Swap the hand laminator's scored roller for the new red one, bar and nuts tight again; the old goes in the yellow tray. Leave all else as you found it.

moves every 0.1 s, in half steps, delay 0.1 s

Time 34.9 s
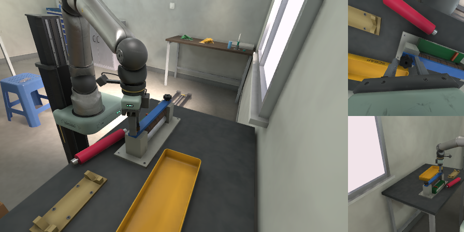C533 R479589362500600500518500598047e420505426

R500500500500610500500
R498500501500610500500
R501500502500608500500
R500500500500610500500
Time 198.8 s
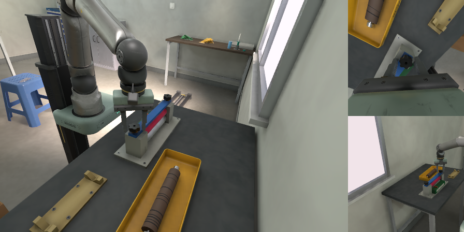C533 R479590363500600500404500473047e419506425

R500500500500500500460
R500500500500500500465
hold
R500500500500506500500
R500500500500536500500
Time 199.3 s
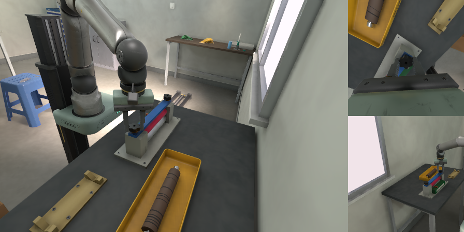C533 R479590363500600500404500473035e419506425

R500500500500568500500
R500500500500590500500
R500500500500604500500
R500500500500610500500
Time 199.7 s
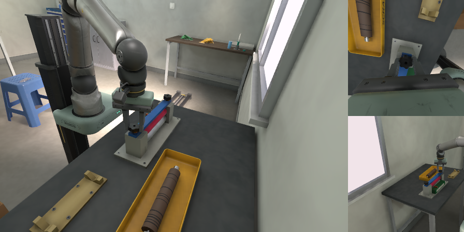C533 R479590363500600500404500528035e420506426

R500500500500610500500
R500500500500610500500
R500500500500610500500
R500500500500608500500
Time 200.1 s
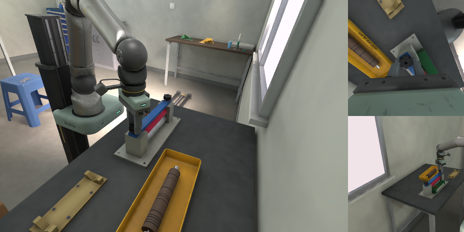C533 R479590363500600500448500585035e422505428

R500500500500608500500
R500500500500610500500
R500500500500610500500
R500500500500610500500
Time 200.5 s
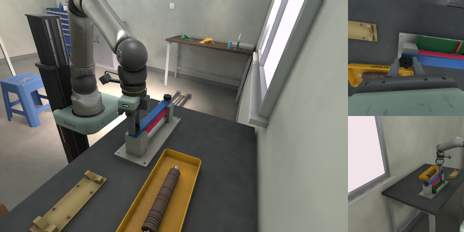C533 R479590363500600500538500592035e424506430

R500500500500610500500
R500500500500610500500
R500500500500610500500
R500500500500610500500
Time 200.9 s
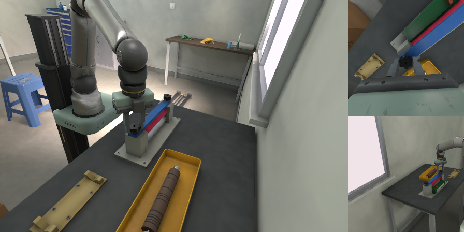C533 R479590363500600500594500533035e426506431

R500500500500608500500
R500500500500608500500
R500500500500610500500
R500500500500610500500
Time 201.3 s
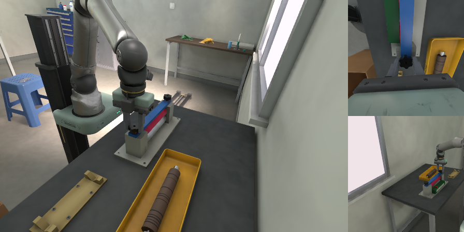C533 R479590363500600500593500462035e428506433

R500500500500608500500e504500505
R500500500500610500500
R500500500500608500500
R500500500500598500500
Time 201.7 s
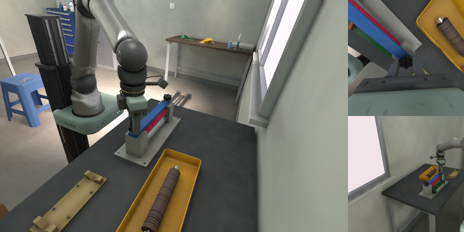C533 R479590363500600500533500406035e430506434

R500500500500582500500
R500500500500548500500
R500500500500516500500
hold
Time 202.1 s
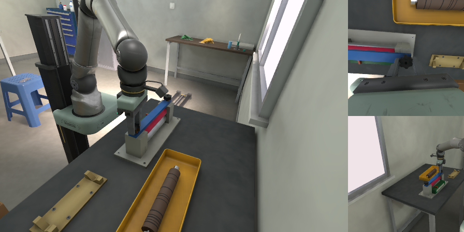C533 R479590363500600500476500403035e431506435

hold
R500500500500500500512
hold
hold
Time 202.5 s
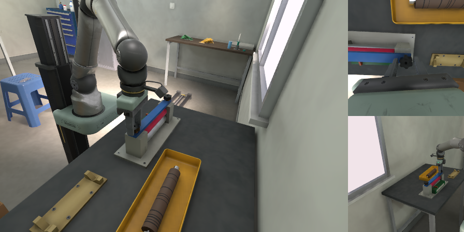C533 R479590363500600500474500403047e431506435

hold
R500500500500480500500
R500500500500448500500
R500500500500420500500
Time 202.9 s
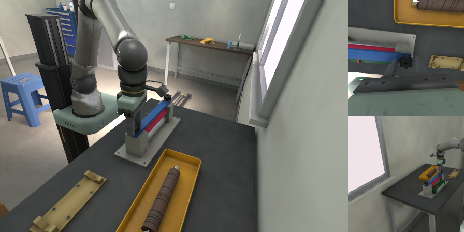C533 R479590363500600500493500400047e431506435

R500500500500402500500
R500500500500392500500
R500500500500390500500
R500500500500390500500
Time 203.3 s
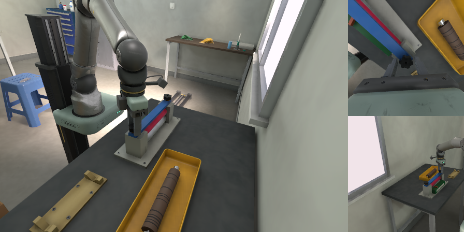C533 R479590363500600500566500425047e429506433

R500500500500390500500
R500500500500392500500
R500500500500392500500
R500500500500390500500
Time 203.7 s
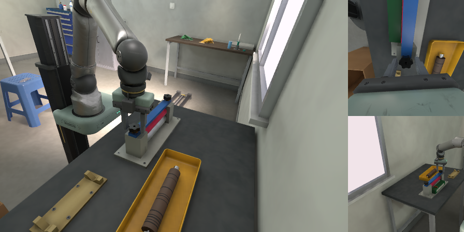C533 R479590363500600500600500499047e426506432

R500500500500390500500
R500500500500390500500
R500500500500392500500
R500500500500392500500
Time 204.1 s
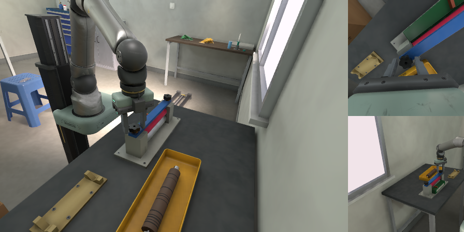C533 R479590363500600500575500566047e425505430

R500500500500390500500
R500500500500390500500
R500500500500390500500
R500500500500392500500
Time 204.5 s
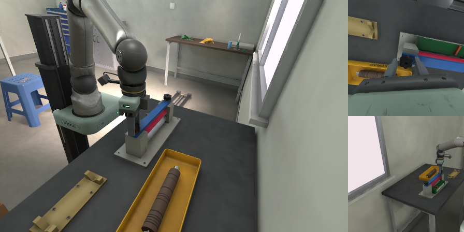C533 R479590363500600500501500600047e423505429

R500500500500390500500
R500500500498390501500
R500500500498392501500
R500500500500390500500
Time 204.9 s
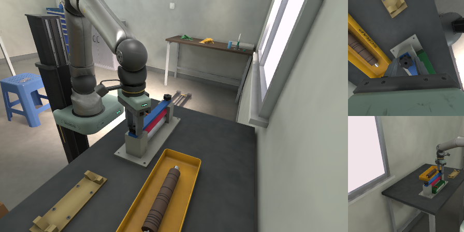C533 R479590363500600500420500560047e421505427

R500502500500390500500
R500500500500398500500
R500500500500408500500
R500500500500434500500
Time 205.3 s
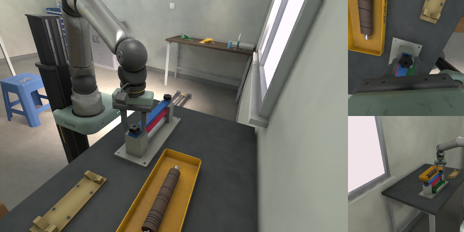C533 R479590363500600500401500486047e419506425

R500500500500470500500
hold
hold
R500500500500500500460
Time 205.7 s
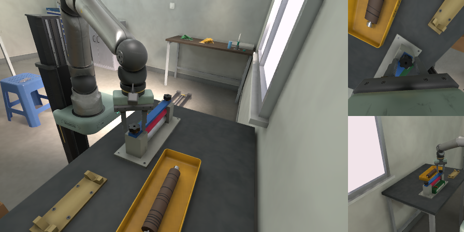C533 R479590363500600500404500473047e419506425

R500500500500500500460
R500500500500500500465
hold
R500500500500520500500
R500500500500554500500
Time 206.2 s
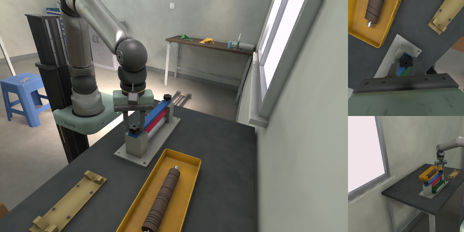C533 R479590363500600500403500475035e419506425

R500500500500580500500
R500500500500598500500
R500500500500608500500
R500500500500610500500
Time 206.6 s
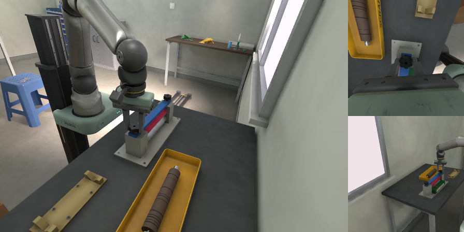C533 R479590363500600500404500528035e420506426

R500500500500608500500
R500500500500608500500
R500500500500610500500
R500500500500610500500
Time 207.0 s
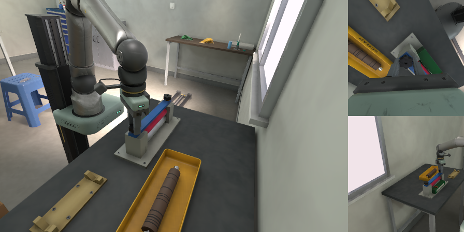C533 R479590363500600500457500590035e422506428

R500500500500610500500
R500500500500610500500
R500500500500610500500
R500500500500608500500
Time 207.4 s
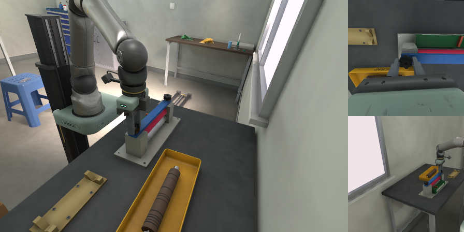C533 R479590363500600500538500592035e424506429

R500500500500608500500
R500500500500610500500
R500500500500610500500
R500500500500610500500
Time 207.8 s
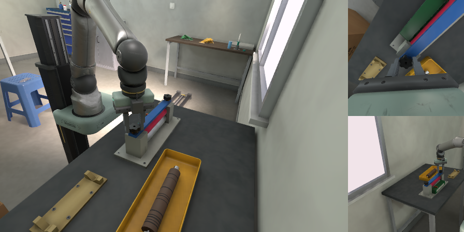C533 R479590363500600500594500533035e426506431

R500500500500610500500
R500500500500610500500
R500500500500610500500e504500505
R500500500500610500500
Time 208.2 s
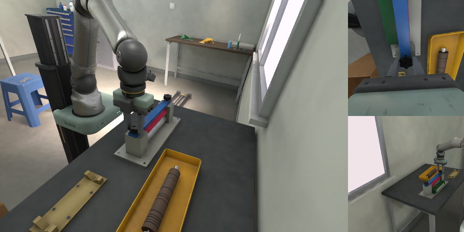C533 R479590363500600500582500443035e428506433

R500500500500610500500
R500500500500610500500
R500500500500602500500
R500500500500592500500
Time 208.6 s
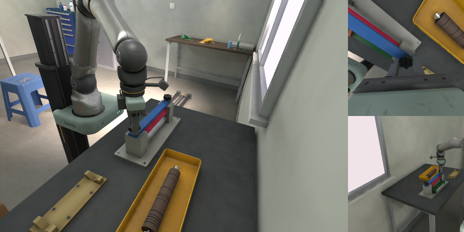C533 R479590363500600500513500401035e431506435

R500500500500566500500
R500500500500530500500
hold
hold
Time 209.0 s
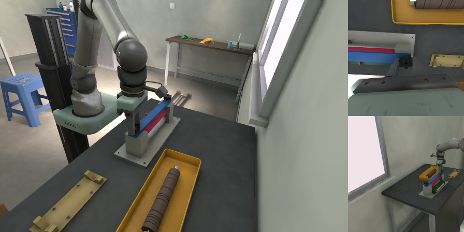C533 R479590363500600500475500403035e432506435

R500500500500500500512
hold
hold
hold
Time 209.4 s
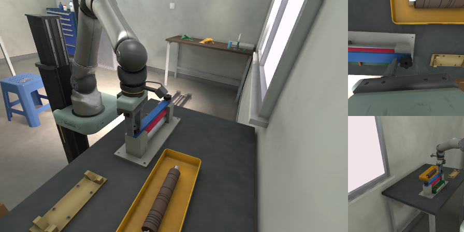C533 R479590363500600500474500403047e432506435

R500500500500494500500
R500500500500464500500
R500500500500432500500
R500500500500412500500
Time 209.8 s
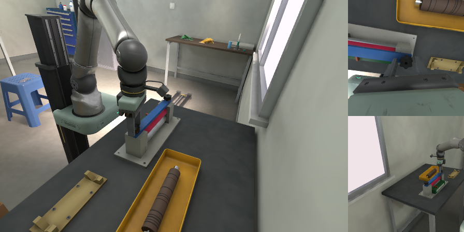C533 R479590363500600500493500400047e431506435

R500500500500402500500
R500500500500398500500
R500500500500396500500
R500500500500396500500
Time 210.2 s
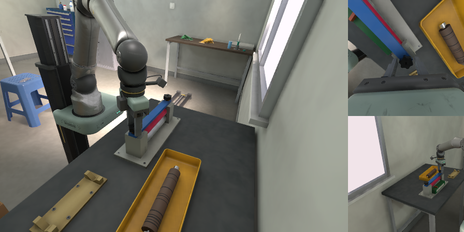C533 R479590363500600500563500422047e429506433

R500500500500396500500
R500500500500398500500
R500500500500398500500
R500500500500396500500
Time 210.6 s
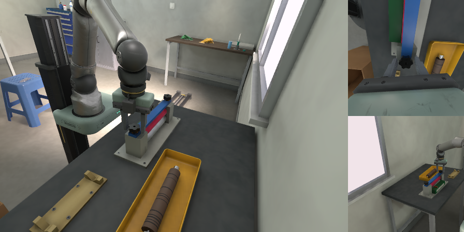C533 R479590363500600500600500490047e427506432

R500500500500398500500
R500500500500398500500
R500500500500396500500
R500500500500396500500
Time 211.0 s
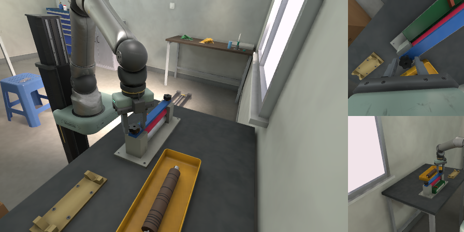C533 R479590363500600500570500571047e425506430

R500500500500398500500
R500500500500398500500
R500500500500396500500
R500500500500396500500
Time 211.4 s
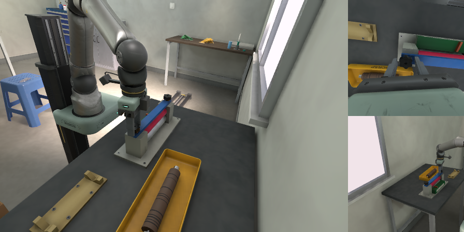C533 R479590363500600500499500600047e423506428

R500500500500398500500
R500500500500406500500
R500500500500420500500
R500500500500452500500
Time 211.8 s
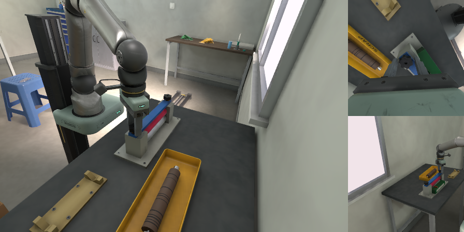C533 R479590363500600500434500575047e421506427

hold
hold
R500500500500500500460
R500500500500500500460
R500500500500500500460
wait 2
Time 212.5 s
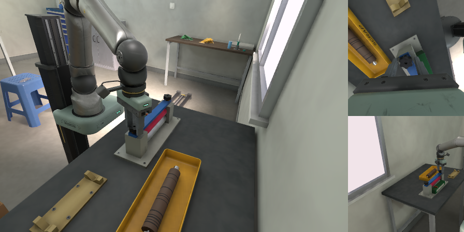C533 R479590363500600500429500570047e421506427

R500500500500500500460
R500500500500500500490
R500500500500500500490
R500500500500506500490
R500500500500536500500
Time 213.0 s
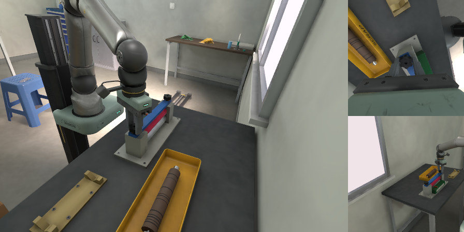C533 R479590363500600500429500570035e421506427

R500500500500568500500
R500500500500586500500
R500500500500594500500
R500500500500596500500
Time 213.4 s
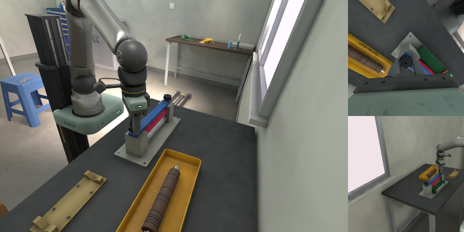C533 R479590363500600500474500597035e423506428

R500500500500598500500
R500500500500598500500
R500500500500598500500
R500500500500598500500
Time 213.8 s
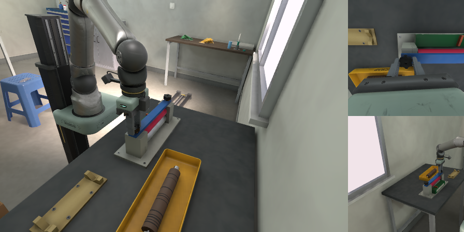C533 R479590363500600500538500592035e424506429

R500500500500598500500
R500500500500598500500
R500500500500598500500
R500500500500598500500
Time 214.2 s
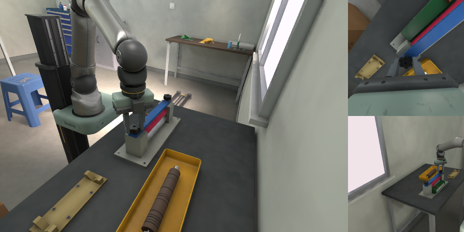C533 R479590362500600500591500541035e426506431

R500500500500598500500
R500500500500598500500
R500500500500596500500
R500500500500598500500
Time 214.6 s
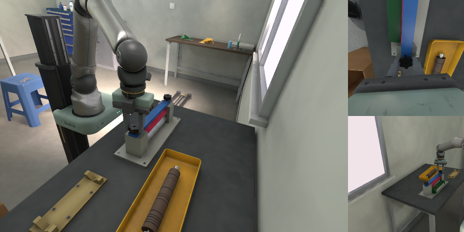C533 R479590362500600500592500461035e428506433

R500500500500600500500
R500500500500590500500
R500500500500578500500e501500502
R500500500500566500500
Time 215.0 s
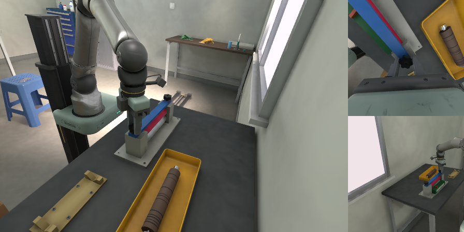C533 R479590363500600500547500412035e430506434

R500500500500554500490
R501500502500532500490
R500500500500512500490
hold
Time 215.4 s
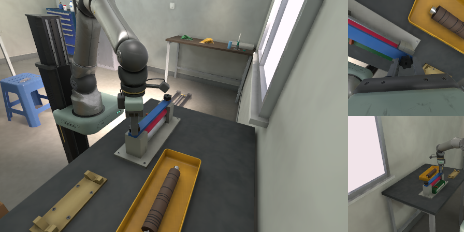C533 R479590363500600500518500402035e430506434

hold
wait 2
R500500500500502500521
hold
R500500500500500500500
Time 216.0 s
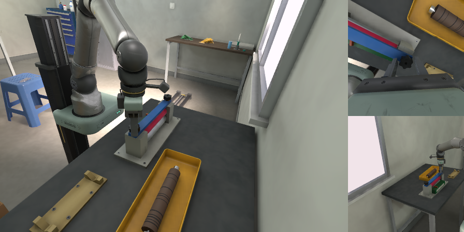C533 R479590363500600500517500401056e430506434

hold
R498486501
R498460501
R496438508499504492503
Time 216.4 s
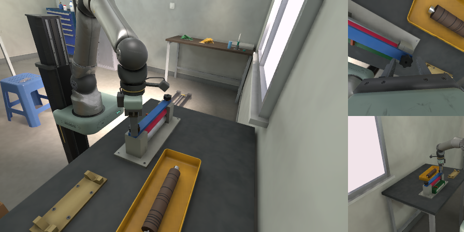C533 R479588363500600500517500401056e430506434

R493428517500512481500
R485434526500516475505
R484448528501518470500
R484456528501518470504
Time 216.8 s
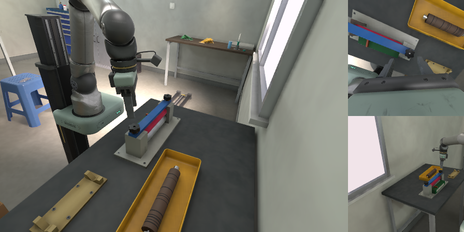C533 R477574367515599499508498400064e420502440

R483458526501518470500
R483458526501518470504
R481458527501518470500
R483460526501518470503
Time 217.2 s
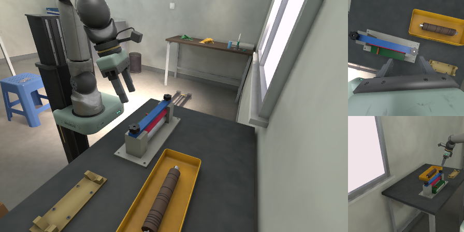C533 R473563374540592495491498400072e400498451

R485460526502516472500
R489470518500512479500
R494486508
hold
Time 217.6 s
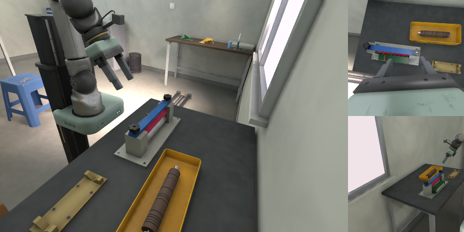C533 R470557378552585490482499402075e389499458

hold
hold
hold
hold
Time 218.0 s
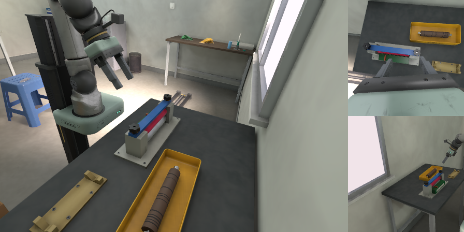C533 R470557378552585490482500402075e389499458

hold
hold
hold
hold
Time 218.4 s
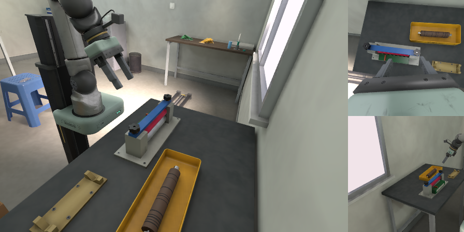C533 R470557378552585490482500402075e389499458

done
